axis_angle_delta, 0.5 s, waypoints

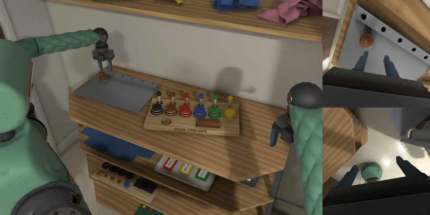R 752 -288 1080, 0 0 -100, 0 -100 0, 110. L 627 840 900, 0 0 -100, 72 -69 0, 45. Camera 101 -636 1773, 41 68 -61, 84 -54 -5

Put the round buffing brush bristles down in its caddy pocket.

right position: 0.0 0.0 0.0
left position: -1.4 4.3 -1.3; rotation: 0.24 -0.77 0.58 0.4
